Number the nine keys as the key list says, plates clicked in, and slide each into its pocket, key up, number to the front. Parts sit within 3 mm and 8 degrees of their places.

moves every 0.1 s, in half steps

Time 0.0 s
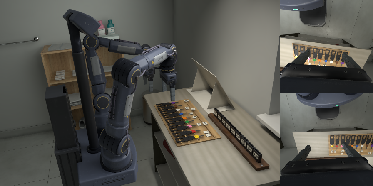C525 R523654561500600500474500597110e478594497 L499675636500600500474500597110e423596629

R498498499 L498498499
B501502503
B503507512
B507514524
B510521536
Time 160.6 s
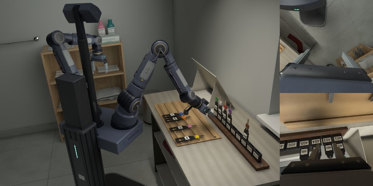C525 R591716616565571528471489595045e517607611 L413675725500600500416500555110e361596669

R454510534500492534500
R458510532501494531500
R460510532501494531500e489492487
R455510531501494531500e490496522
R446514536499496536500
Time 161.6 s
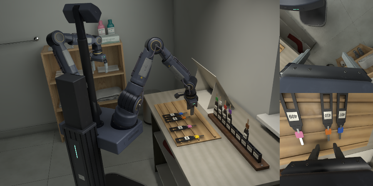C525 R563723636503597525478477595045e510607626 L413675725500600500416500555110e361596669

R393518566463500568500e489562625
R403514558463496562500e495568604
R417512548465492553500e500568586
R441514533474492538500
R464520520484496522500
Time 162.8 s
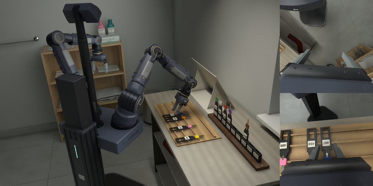C525 R538731651451587490480500598045e510626654 L413675725500600500416500555110e361596669

hold
hold
hold
R501500497
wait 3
R500502500
R500508500498500501500
R501516497
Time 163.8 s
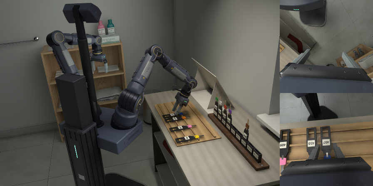C525 R539731651451587490480500598045e511627655 L413675725500600500416500555110e361596669

R499520498
R499516498
R499510498
R499506498
hold
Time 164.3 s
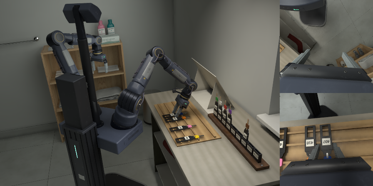C525 R539736651451586490480500598045e512630656 L413675725500600500416500555110e361596669

hold
hold
R500498500500500500460
R500498500500500500460
R499498498500500500460
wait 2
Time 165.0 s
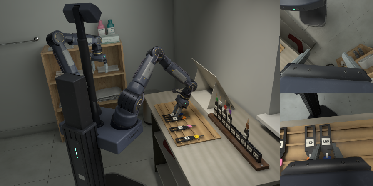C525 R539736651451586490480500598040e512630656 L413675725500600500416500555110e361596669

R499498498500500500490
R497492499500500500490
R497480499500500500490
R503468495501500497500
R510460486502500493500
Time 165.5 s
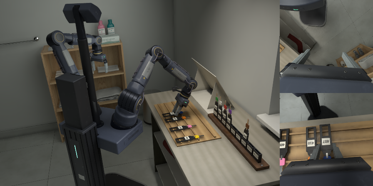C525 R539732651451587490480500598039e511627654 L413675725500600500416500555110e361596669

R524460469503500484500e481464479
R542464447506500473500e480458471
R560466426507500462500
R574464409509500455500
R582460402510500451500
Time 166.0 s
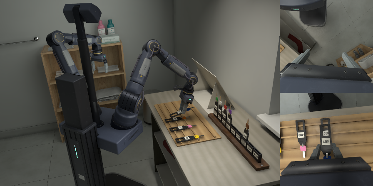C525 R550724639472596494480500598039e507614644 L413675725500600500416500555110e361597669

R584460400511500448500e488448428
R584462400509500449500
R584462400508500447500
R584464400510500446500
R584466400511500448500
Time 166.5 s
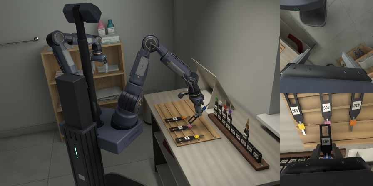C525 R574713610523597505480500598039e505602620 L413675725500600500416500555110e361596669

R577468406510500453500
R567472420508500458500e506492400
R556474432507500462500e506500427
R553476435506500467500e510506438
R550478438507500468500e514510451
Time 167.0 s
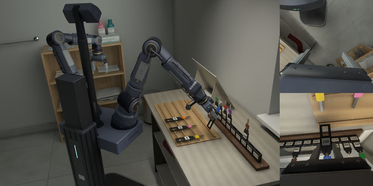C525 R592706589556582511480500598039e507600595 L413675725500600500416500555110e361596670

R548478439507500468500e521512466
R550478438506500467500
R560476424508500460500
R566474418507500456500
R562478432505500463500
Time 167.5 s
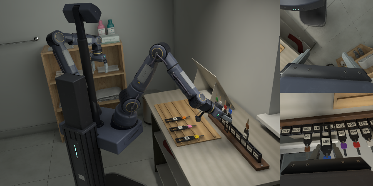C525 R606701571579559516480500598039e518607591 L413675725500600500416500555110e361596670

R551486456505500475500
R543494484503500489500
R536500501
R528500508
R516500505
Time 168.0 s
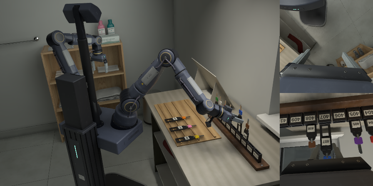C525 R618700566585549517480500598039e527614591 L413675725500600500416500555110e361596670

hold
hold
R497498499
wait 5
R496496501
hold
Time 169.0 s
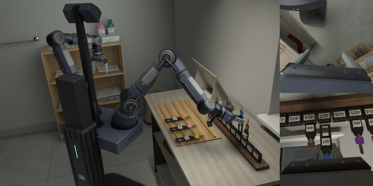C525 R619700566585549517480500598039e528614591 L413675725500600500416500555110e361596670

hold
hold
R497502499
R496508499
R496516501
R496524501499502498500
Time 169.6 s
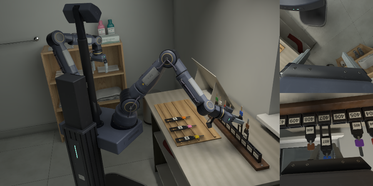C525 R619702567585549517480500598039e529615591 L413675725500600500416500555110e361596670

R496530499
R497534499
R497538499
R497536499
R498526501
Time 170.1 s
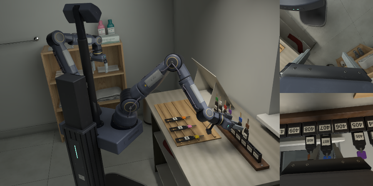C525 R619712566586549517481501598039e535621592 L413675725500600500416500555110e361596670

R498516501
hold
hold
R496498499500500500510
R496498499500500500507
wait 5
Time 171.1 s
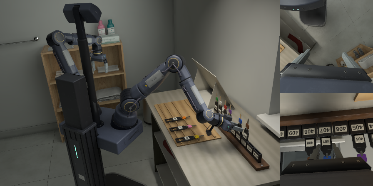C525 R619714567586549517481500598039e536623592 L413675725500600500416500555110e361596670

hold
hold
R486494496
R471492495501500502500
R453492498500500506500
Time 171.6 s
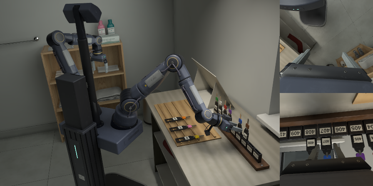C525 R616713566585549516481500598046e535622592 L413675725500600500416500555110e361596670

R442496508498498513500
R433506526495498529500
R425518543491500545500
R428522552490500549500
R430520550490500549500e457464529
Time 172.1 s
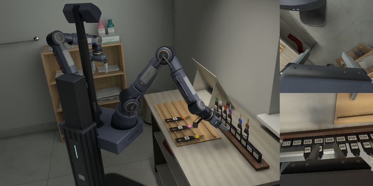C525 R598716574567573514480500598046e523610594 L413675725500600500416500555110e361596670

R431520547490500549500e473478555
R428520550489500552500e485490578
R424520551487500552500e494504599
R420518553488500554500e498516606
R409520563487500563500
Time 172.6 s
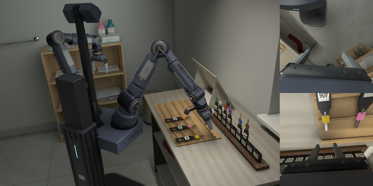C525 R579721588528596506480500598046e518608614 L413675725500600500416500555110e361596670

R396520569485500572500
R389520573484500576500
R392516570484502574500e512566597
R406514561487502563500e514562575
R424514552489500552500e514554552
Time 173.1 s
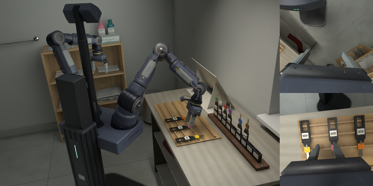C525 R555726604471596494480501598046e520622640 L413675725500600500416500555110e361597669

R452516532496500533500e517540528
R475520514499500517500
R491518505501500508500
R496514501
hold
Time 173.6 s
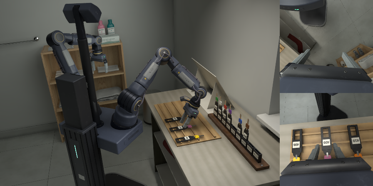C525 R546731610451587490480500598046e523628644 L413675725500600500416500555110e361596669

hold
hold
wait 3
R498504501
R498510501
R497516499
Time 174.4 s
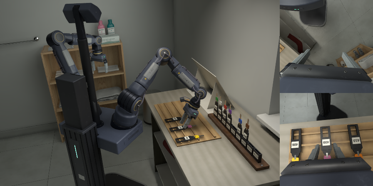C525 R546732611451587490480500598046e524629645 L413675725500600500416500555110e361596669

R497520499
R499518498
R499510498
hold
R497500499
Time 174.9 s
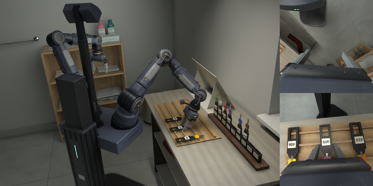C525 R546736610451587490480500598046e526631645 L413675725500600500416500555110e361596669

hold
hold
R500500500498500501460
R500500500498500501460
R498498501500500500460
R497498499502500499460
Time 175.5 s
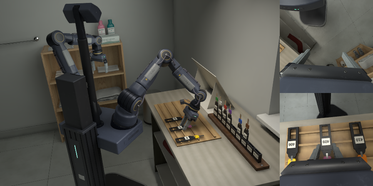C525 R546736611451587490480500598039e526632645 L413675725500600500416500555110e361596669

R497498499500500500490
R499498498500500500490
R499492498500500500490
R499480498
R503466495501500497500
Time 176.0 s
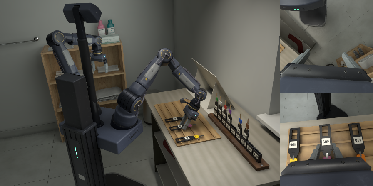C525 R546733610451587490480500598039e525630645 L413675725500600500416500555110e361596669

R509458489501500491500
R526458469503500482500e483464480
R548462447507500468500e487458464
R567462428509500457500e491450444
R580460414511500448500e490444428
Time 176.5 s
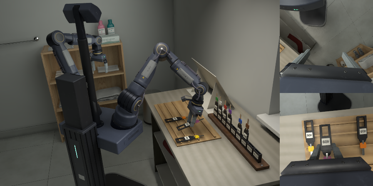C525 R558723598475597495480500598039e521619636 L413675725500600500416500555110e361596669

R588458407511500444500e488446416
R593456403511500442500e488450403
R590458408511500442500e489456399
R590460408511500442500e489466394
R590460406511500442500e493478393
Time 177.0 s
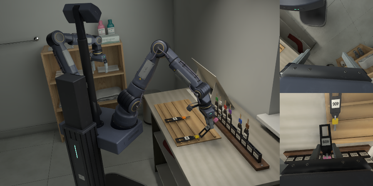C525 R583712573527596506480500598039e519608610 L413675725500600500416500555110e361596669

R588460407511500442500e503494403
R590460406513500441500e515510415
R588462409513500441500e533528431
R587462409511500442500
R585464410511500442500
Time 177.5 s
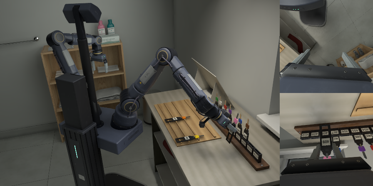C525 R606702549571569514480500598039e525612589 L413675725500600500416500555110e361596670

R574472424510500451500
R562482445507500462500
R552490473505500475500
R546498494
R537502505503500495500
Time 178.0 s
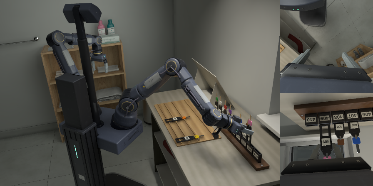C525 R621699538585549517480500598039e534624580 L413675725500600500416500555110e361596670

R526502509
R512500505
R505498503
hold
hold
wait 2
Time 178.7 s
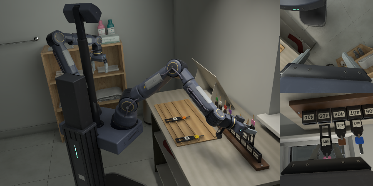C525 R624700539586549517480500598039e536626580 L413675725500600500416500555110e361596670

R498502501
R498508501
R498518501
R497526499499500503500
R497532499
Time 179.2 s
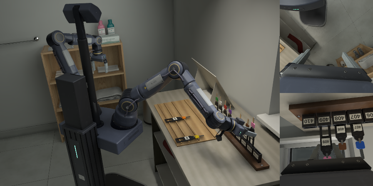C525 R624704539585549517480500598039e537628580 L413675725500600500416500555110e361596670

R497536499500500500500
R497538499
R497536499
R496526501
R496516501
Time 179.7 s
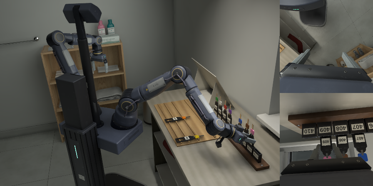C525 R624714539586549517480500598039e541634579 L413675725500600500416500555110e361596670

hold
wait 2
R497502499499500503510
R497502499499500503507
hold
hold
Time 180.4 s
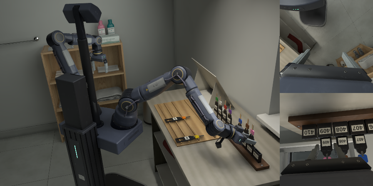C525 R624714539585549517480500598049e541635578 L413675725500600500416500555110e361596670

R491494499
R478490497
R461490496501500502500
R446492501499500509500
R436500516496500520500
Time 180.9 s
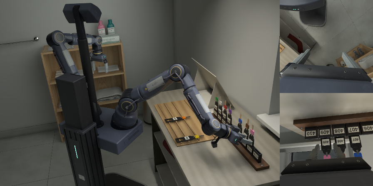C525 R619713538584551517481500598046e538630579 L413675725500600500416500555110e361596670

R429512535493498538500e476452543
R419522555490498554500
R404528568486500567500
R393530572484500574500e472458584
R389528573484500576500e487482599
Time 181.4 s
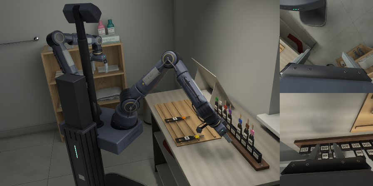C525 R598718551554583512480499598046e531617594 L413675725500600500416500555110e361596669

R388526571484500576500e501504609
R385524574483500579500e509524615
R386520572483500579500e515542613
R386516572483500577500e517556606
R399512564485500570500
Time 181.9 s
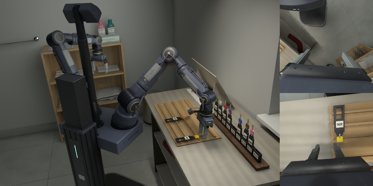C525 R569725570489599498480500598046e532623622 L413675725500600500416500555110e361596670

R415512555488500561500
R439514538491500543500
R463518522495500525500
R484520509499500511500
R494516502499500504500
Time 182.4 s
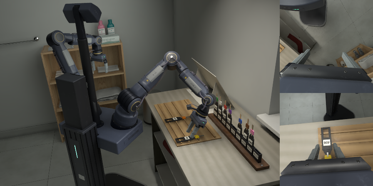C525 R552730581452587490480500598046e535633632 L413675725500600500416500555110e361596669

R498510501
hold
hold
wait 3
R497502499
R497508499
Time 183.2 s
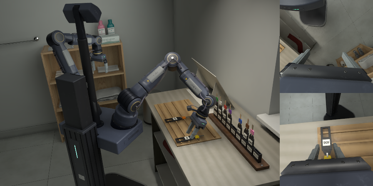C525 R552731581451587490480500598046e536634632 L413675725500600500416500555110e361596669

R498514501502500499500
R498520501e508518504
R497518499
R499510498
R499504498
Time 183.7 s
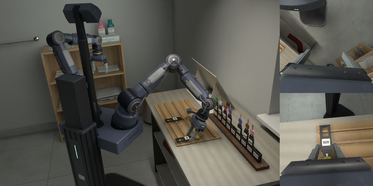C525 R552735581451587490480500598046e538638632 L413675725500600500416500555110e361597669

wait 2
R498498501
R498498501500500500460
R498498501500500500460
R497498499500500500460
hold
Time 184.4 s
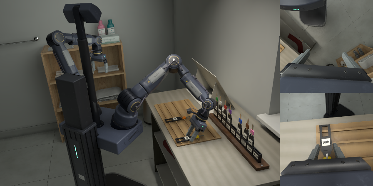C525 R552736582451587490480500598040e538638632 L413675725500600500416500555110e361597669

hold
R499500498500500500490
R500496500500500500490
R498486501500500500490
R499472498499500498500
R506462498502500493500
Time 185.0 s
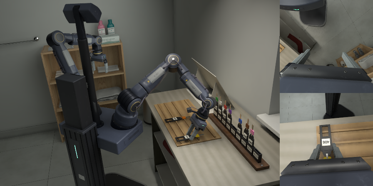C525 R552733582451587490480500598039e537636632 L413675725500600500416500555110e361597669

R516460499503500484500
R539464498507500468500
R564466496510500451500e462436474
R582462495513500435500e452424461
R595454495516500424500e444416442
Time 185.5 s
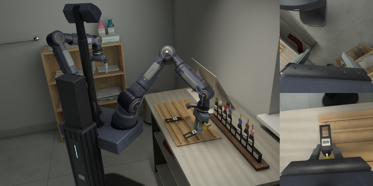C525 R563725581477597496480500598039e528620626 L413675725500600500416500555110e361597669

R601450495518500419500e440416418
R599448496516500419500e443428401
R589450495515500428500
R576454495512500438500
R568458495511500444500
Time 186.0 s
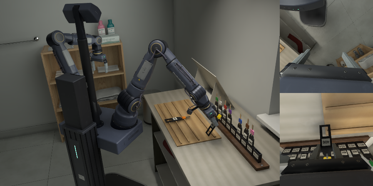C525 R590711580549587510480500598039e515604602 L413675725500600500416500555110e361596670

R560458498511500448500
R556460497510500453500
R554462498509500455500
R556466497508500458500
R554470498507502462500
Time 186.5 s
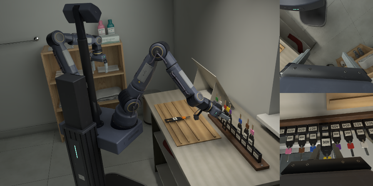C525 R603702579577561516480500598039e517606595 L413675725500600500416500555110e361596670

R551482501505502475500
R544494505
R533500504
R520500504
R509500501
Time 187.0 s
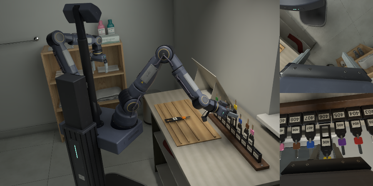C525 R616700580585549517480500598039e524611598 L413675725500600500416500555110e361596670

R500498500499500498500
hold
R497498499
hold
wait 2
R497502499
